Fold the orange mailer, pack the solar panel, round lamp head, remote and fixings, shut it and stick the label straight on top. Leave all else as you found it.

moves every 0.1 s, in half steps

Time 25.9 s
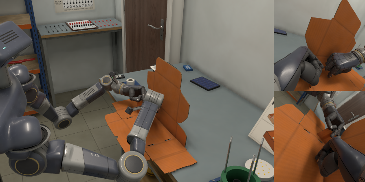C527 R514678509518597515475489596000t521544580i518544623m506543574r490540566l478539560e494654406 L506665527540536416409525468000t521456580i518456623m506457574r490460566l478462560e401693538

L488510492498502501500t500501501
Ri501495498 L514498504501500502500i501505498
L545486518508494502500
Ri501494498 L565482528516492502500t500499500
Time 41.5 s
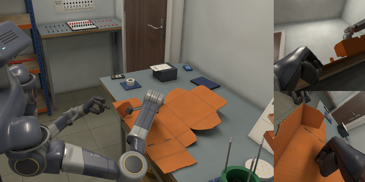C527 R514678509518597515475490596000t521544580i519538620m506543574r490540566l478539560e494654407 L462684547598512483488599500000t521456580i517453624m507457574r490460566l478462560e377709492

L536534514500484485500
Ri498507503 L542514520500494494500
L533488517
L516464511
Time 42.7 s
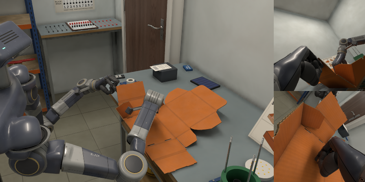C527 R514678509518597514475490596000t521544580i519538620m506543574r490540566l478539560e494654407 L476654539576533444468594513000t521456580i517454624m507457574r490460566l478462560e377701530

Ri498507503 L534458443511538528500
L535466441513538527500i499496501e540432590
Ri498506503 L536474437516536525500
L536480437516534523500i499495502
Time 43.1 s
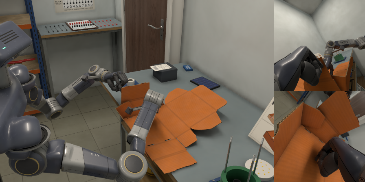C527 R514679509518597514475490596000t521544580i519538619m506543574r490540566l478539560e494654407 L482648525549554431456583534000t521456580i517453624m507457574r490460566l478462560e386687550

L524488457512522516500
Ri498506503 L509496484505508505500
hold
Li499497501
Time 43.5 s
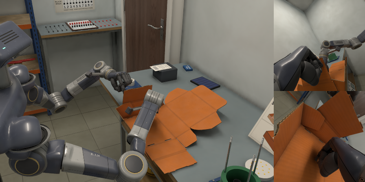C527 R514679509518597514475490596000t521544580i519538620m506543574r490540566l478539560e494654407 L484647521541558430455580540000t521456580i517450625m507457574r490460566l478462560e392681554

hold
Li500498500
Li500499500
hold
Ri498505503 L502502499i500501500
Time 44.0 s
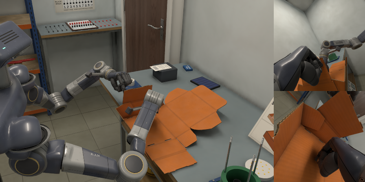C527 R514678509518597514475490596000t521544580i519538620m506543574r490540566l478539560e494654406 L484647522541558430455580540000t521456580i517449625m507457574r490460566l478462560e392681554

hold
L503502497
Ri499505502 Li500501500
Li500501500
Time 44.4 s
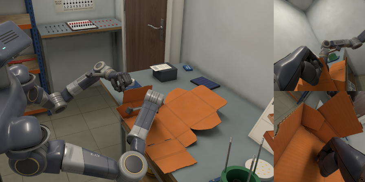C527 R514678509518597515475490596000t521544580i519538620m506543574r490540566l478539560e494654406 L484647521541558430455580540000t521456580i517450625m507457574r490460566l478462560e392681554

Ri498506502 Li500502500
Ri498508503 L489506516496490493500i500502499
L470518550485470479500i500502499
L455530575479454469500e426588415
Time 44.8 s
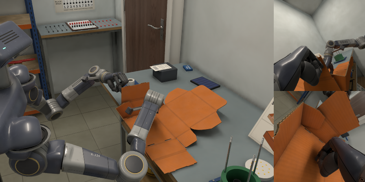C527 R514679509518597515475490596000t521544580i519539620m506543574r490540566l478539560e494654407 L481650529557548434459587527000t521456580i518455624m507457574r490460566l478462560e387688549

L452542578480450466500e434586393
Ri498506503 L451544572486454475500e453564398
L448536569495464496500e464534436
Ri498505503 L453514560505476520500e468500495
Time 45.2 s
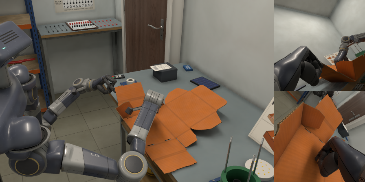C527 R514679509518597515475490596000t521544580i519539620m506543574r490540566l478539560e494654406 L470657546580536453463593508000t521456580i518455624m507457574r490460566l478462560e375702529

L469480539514488541500e469464562
R504508495i499504502 L493452509523498552500
R504482495 L523434477531504554500e505396634
R514460479503508505500 L547432451536508549500e547380625
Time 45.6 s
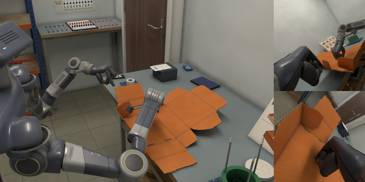C527 R515676508517598513475491597000t521544580i518542622m506543574r490540566l478539560e495653407 L471648547560572465432569524000t521456580i518455624m507457574r490460566l478462560e371687550

R537454442510526517500i499504502 L563454428534516543500
R559462406515542527500i499505503 L577484415529526537500
R566470396518548532500e490520416 L588512408524532534500
R565472398518548532500e486514422 L589532408521534529500
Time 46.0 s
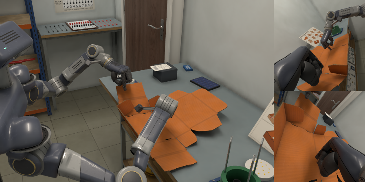C527 R527668489503598522510478597000t521544580i517548625m506543574r490540566l478539560e494655392 L488648529530592473424540551000t521456580i518455624m507457574r490460566l478462560e392663565

R565472400516548531500e484512431 L580546414518532524500
R563476407516548533500e482512443 L566556425516528519500
R560488419517546536500e483516458 L549568441511520513500
R557502435519544536500e483520471 L536578454506512508500
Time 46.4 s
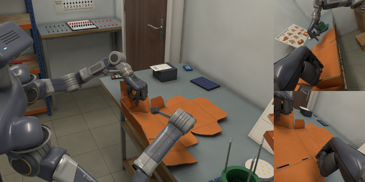C527 R541664470488592537550474583000t521544580i517548624m506543574r490540566l478539560e490658379 L501661514512597480431523569000t521456580i518455624m507457574r490460566l478462560e412655561

R553514452520544539500 L528586460503508503500
R550520462520544541500 L522578467504506501500
R549524464522544541500 L509556482e506522487
R548526470523540537500 L502538492e495516495
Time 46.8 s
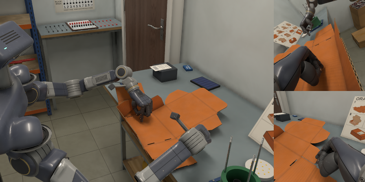C527 R552668462476578558581483556000t521544580i517548624m506543574r490540566l478539560e486664375 L505676508510598481433520572000t521456580i518455624m507457574r490460566l478462560e416661557

R545530486521534529500 L499532498e495518495
R546534506520526518500 L499528498e497516495
R548540528520516503500 L498520499i499495502
R542540534516510496500 Li499495502
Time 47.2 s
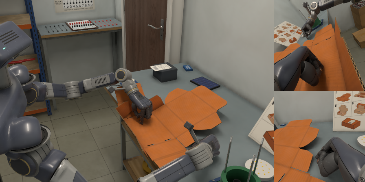C527 R563676465479565573590485540000t521544580i517548624m506543574r490540566l478539560e485669380 L505678507512597480433522571000t521457580i518456623m507457574r490460566l478462560e415663556

R521524522 Li499494502
L498520499501502502500i499496501
Li499495502
Li499496501
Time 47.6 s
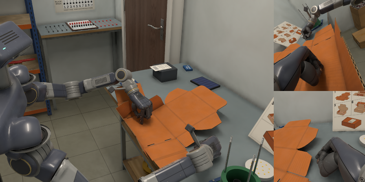C527 R564677467481564574591483538000t521544580i517548624m506543574r490540566l478539560e485671383 L505678507511597480434522572000t521456580i518456623m507457574r490460566l478462560e415663556

R495500509 L498520499i499495502
R484500535
R473494545498496499500 Li499492503
R467478522492488498500e507482496 Li499494502
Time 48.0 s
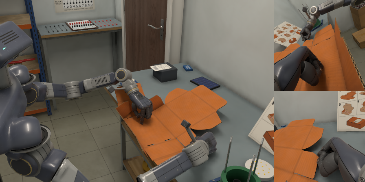C527 R560677473479566573590483541000t521544580i517548625m506543574r490540566l478539560e485671384 L505678507511597480434522572000t521456581i518455624m507457574r490460566l478462560e415663556

R465464501486480496500 Li499492502
R464458496482472497500
R460460503483470495500 Li498491503
R456462509485472488500 Li498488504
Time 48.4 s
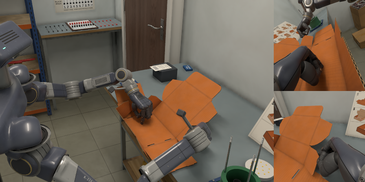C527 R552668472469575559579486559000t521544580i517548625m506543574r490540566l478539560e489663383 L505678507511597480434522572000t521456580i518455623m507457574r490460566l478462560e415663556

R452468516486476482500 Li498489504
R455474529488482476500 Li498491503
R462482539491486473500e505490504
R468492547494490476500e506492508
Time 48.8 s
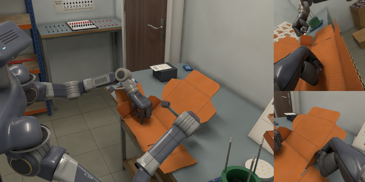C527 R543664479477585548567478571000t521544580i517548625m506543574r490540566l478539560e490660383 L505678507511597480434522572000t521456580i518454624m507457574r490460566l478462560e415663556

R476502551497496481500
R481514553498502483500i500499500 Li498490503
R489522549500504485500
R495526542499502487500
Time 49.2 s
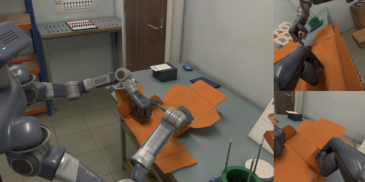C527 R540666489487587547565471571000t521544580i517546624m506543574r490540566l478539560e491661387 L505678508511597480434522572000t521456580i518454624m507457574r490460566l478462560e415663556

R501528534499502487500
R503532528499504487500 Li498489503
R505528520500504492500
R501516511501502496500i500502501
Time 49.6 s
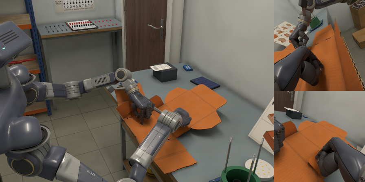C527 R541673496496588547563466570000t521544580i517546624m506543574r490540566l478539560e490664390 L505678508511597480434522572000t521456580i517454624m507457574r490460566l478462560e415663556

R502494492500500500500 Li498488503
R509462467500496508500i500502501e508474486
R506440448499492510500e509466475 Li498488503
R488436437498488501500e502474463
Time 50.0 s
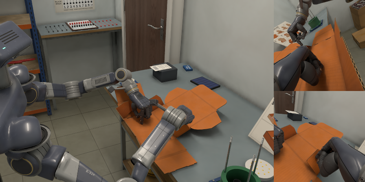C527 R541664488491588546562469572000t521544580i517548625m506543574r490540566l478539560e491660387 L504678508511597480434522572000t521456580i517454624m507457574r490460566l478462560e415663556

R469436431497484489500e495482451 Li498487503
R454440427494482478500e487488442
R440450423495480472500i500499500e476502435
R428468422500480469500e461524431 Li497486503
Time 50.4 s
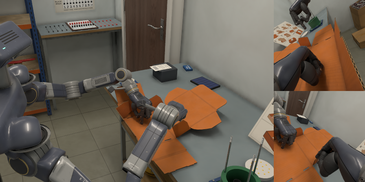C527 R530652471501590543545461580000t521544580i517548625m506543574r490540566l478539560e488658374 L504678508511597480434522572000t521456580i517454624m507457574r490460566l478462560e415663556

R420488420504482470500e442548430
R411506417510482472500e421572433
R408520419514484473500e401590444 Li497485504
R414532427515486475500e387598467
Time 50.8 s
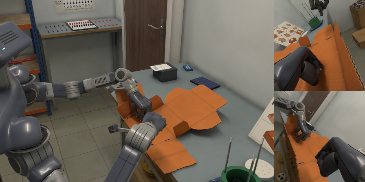C527 R511654454516585551525447581000t521544580i518547624m506543574r490540566l478539560e470673359 L504678508511597480434522572000t521456580i517453624m507457574r490460566l478462560e415664556

R425544440515488477500e377602493
R436558453515490481500e369602522
R450554470514492487500 Li497485504
R477530487
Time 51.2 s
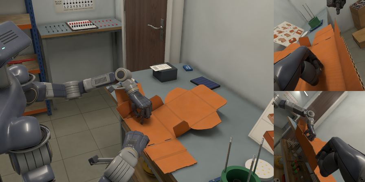C527 R499663445523576560513436576000t521544580i518547624m506543574r490540566l478539560e443695363 L504678508511597480434522572000t521456580i517453624m507457574r490460566l478462560e415663556

R494510498502498501500
hold
hold
R507516504
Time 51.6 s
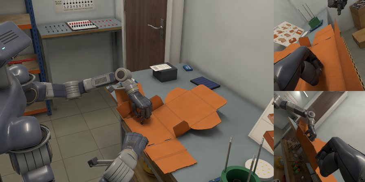C527 R498665445522576561512436575000t521544580i518547624m506543574r490540566l478539560e441696364 L504678508511597480434522572000t521456580i517452624m507457574r490460566l478462560e415663556

R514532510
R517536513
R519532514
R533510515498498499500 Li498486504
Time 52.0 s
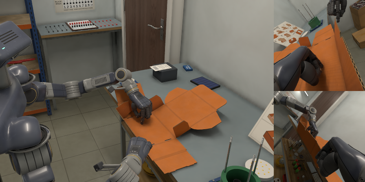C527 R502672448522576561512436576000t521544580i518547624m506543574r490540566l478539560e440699368 L504678508511597480434522572000t521456580i517452624m507457574r490460566l478462560e415663556

R547488519498496501500
R550478528499494504500 Li498487503
R545480539499492504500i499502501e575458492
R532484550499490504500e568460500
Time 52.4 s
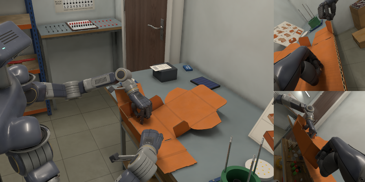C527 R513668456516578561509437577000t521544580i518545624m506543574r490540566l478539560e455690365 L504678508511597480434522572000t521456580i518454624m507457574r490460566l478462560e415663556

R520486555499490502500i499504501
R506492560497490503500i499503501 Li497485503
R494500561496488505500i499505502
R482508557493484509500 Li497484503
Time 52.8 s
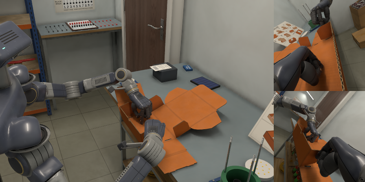C527 R513666469507580560504440580000t521544580i517548624m506543574r490540566l478539560e467684368 L504678508511597480434522572000t521456580i517454624m507457574r490460566l478462560e415663556

R474514551493482511500i499502501
R465516538493484511500i499502501 Li497484503
R462516525491486510500e514490508 Li497483503
R461516514493486509500i500501500e510492503
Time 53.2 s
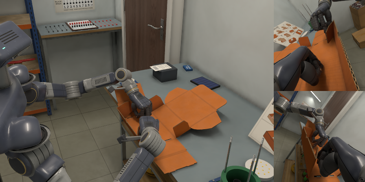C527 R505670476494584555499445584000t521544580i517549625m506543574r490540566l478539560e473681373 L504678508511597480434522572000t521456580i517453624m507457574r490460566l478462560e415663556

R465516507494488507500 Li497483504
R479510502496492505500 Li497482504
R499500498499498502500
R527480485505508495500i499504501 Li497484503
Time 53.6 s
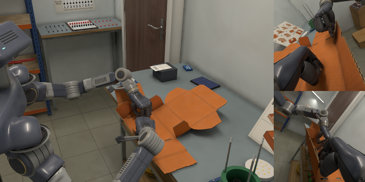C527 R501671476490584553497446584000t521544580i517547624m506543574r490540566l478539560e473681373 L504678508511597480434522572000t521456580i517452624m507457574r490460566l478462560e415663556

R550460468510518492500
R553450444516522496500i499504501 Li497484503
R542450424523522500500i499503501
R528466406531522502500i500502501e431542471 Li497483503
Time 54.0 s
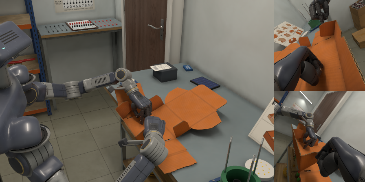C527 R512660463502576566508435575000t521544580i517548625m506543574r490540566l478539560e469683368 L504678508511597480434522572000t521456580i517453624m507457574r490460566l478462560e415663556

R514488396536522504500e404560480
R502524395542522499500i500499500e373582511
R492556400545524494500i500499500e352594557
R489576412547526488500
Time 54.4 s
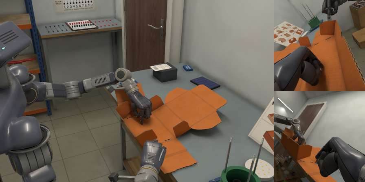C527 R512666441518550585518414547000t521544580i517547624m506543574r490540566l478539560e441700372 L504678508511597480434522572000t521456580i517453624m507457574r490460566l478462560e415663556

R490584425546528484500
R495584449543532479500
R502580476537536477500
R513566497528530481500 Li497482504
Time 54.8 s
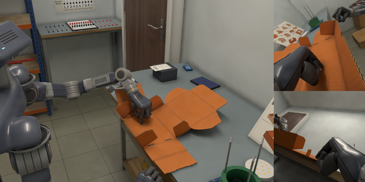C527 R513682431546516587510401513000t521544580i517548624m506543574r490540566l478539560e419709400 L504678508511597480434522572000t521456580i517452624m507457574r490460566l478462560e415663556

R525550509521524485500
R536532514511514491500
R541514517503506497500 Li497484503
R534490511 Li497482504
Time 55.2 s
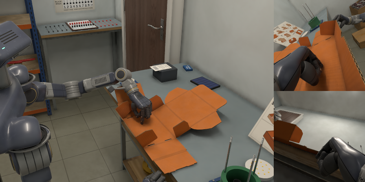C527 R521686434555507583505400505000t521544580i517548624m506543574r490540566l478539560e419709399 L504678508511597480434522572000t521456580i517452624m507457574r490460566l478462560e415663556

R520466503500498500500 Li497484504
R507440504497492503500 Li496478504
R502422509494484507500e527494455 Li497484503
R498416516489472509500 Li497484503
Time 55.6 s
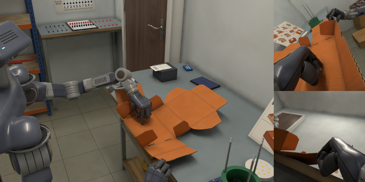C527 R522672436546512588507401509000t521544580i518546624m506543574r490540566l478539560e424708391 L504678508511597480434522572000t521456580i516447626m507457574r490460566l478462560e415663556

R496418524487462511500 Li498488502
R490424535484458512500 Li498489502
R486430544482460514500e587450418 Li498490502
R484440550478462513500 Li498491502
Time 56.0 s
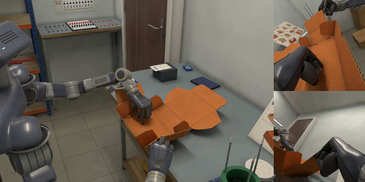C527 R519656445515528595511404527000t521544580i518546624m506543574r490540566l478539560e442700372 L505678508511597480434523572000t521456580i516448626m507457574r490460566l478462560e415663556

R483448553474462512500
R479458561471462509500
R478466565469464506500i499502501 Li498490502
R475474568470464504500e594418497 Li498490502
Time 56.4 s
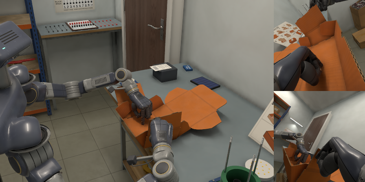C527 R513648458486549586506414551000t521544580i517547624m506543574r490540566l478539560e463684363 L505678508512597480434523572000t521456580i516448626m507457574r490460566l478462560e415663556

R476482566472464503500i499503501e586420513 Li498491502
R484490543481478501500 Li498492501
Li499493501
R500500500500500500500 Li498492501
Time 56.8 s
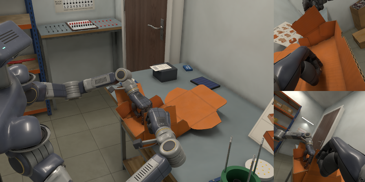C527 R510647465474559577499421561000t521544580i517548625m506543574r490540566l478539560e476672365 L505678507512597480434523572000t521456580i516447625m507457574r490460566l478462560e415663556

Li499495502
Li499496501
Li499498501
R501502496502502499500
